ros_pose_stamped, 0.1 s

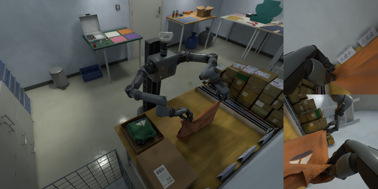R 687 -258 291, 62 39 -68, -1 87 49, 0, tips 15 40 124, 24 52 125, 6 53 125, -13 48 121. L 693 68 318, 20 13 -97, -98 -2 -21, 0, tips 15 -38 124, 24 -52 125, 6 -52 125, -13 -47 121. Base. Camera 1048 -860 1103, -63 38 -68, 52 85 0
right_pose: {position: {x: 0.6875, y: -0.2576, z: 0.2906}, orientation: {x: 0.079, y: 0.914, z: 0.241, w: 0.317}}
right_gripper: {position: 0.0000}
right_thumb: {thumb_x: 0.0147, thumb_y: 0.0405, thumb_z: 0.1240}
right_index: {index_x: 0.0239, index_y: 0.0523, index_z: 0.1255}
right_middle: {middle_x: 0.0056, middle_y: 0.0533, middle_z: 0.1247}
right_ring: {ring_x: -0.0126, ring_y: 0.0479, ring_z: 0.1212}
left_pose: {position: {x: 0.6930, y: 0.0684, z: 0.3179}, orientation: {x: -0.713, y: 0.690, z: -0.027, w: 0.118}}
left_gripper: {position: 0.0000}
left_thumb: {thumb_x: 0.0152, thumb_y: -0.0380, thumb_z: 0.1239}
left_index: {index_x: 0.0239, index_y: -0.0519, index_z: 0.1253}
left_middle: {middle_x: 0.0056, middle_y: -0.0517, middle_z: 0.1247}
left_ring: {ring_x: -0.0126, ring_y: -0.0473, ring_z: 0.1208}
base: {forward: 0.0000, left: 0.0000, turn_left: 0.000}

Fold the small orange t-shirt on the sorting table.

right_pose: {position: {x: 0.6604, y: -0.2572, z: 0.2692}, orientation: {x: 0.079, y: 0.917, z: 0.253, w: 0.299}}
right_thumb: {thumb_x: 0.0210, thumb_y: 0.0719, thumb_z: 0.1088}
right_index: {index_x: 0.0218, index_y: 0.0316, index_z: 0.1159}
right_middle: {middle_x: 0.0056, middle_y: 0.0432, middle_z: 0.1196}
right_ring: {ring_x: -0.0131, ring_y: 0.0477, ring_z: 0.1213}
left_pose: {position: {x: 0.6665, y: 0.0692, z: 0.2956}, orientation: {x: -0.728, y: 0.678, z: -0.003, w: 0.108}}
left_thumb: {thumb_x: 0.0208, thumb_y: -0.0682, thumb_z: 0.1101}
left_index: {index_x: 0.0228, index_y: -0.0333, index_z: 0.1170}
left_middle: {middle_x: 0.0056, middle_y: -0.0433, middle_z: 0.1204}
left_ring: {ring_x: -0.0122, ring_y: -0.0473, ring_z: 0.1208}
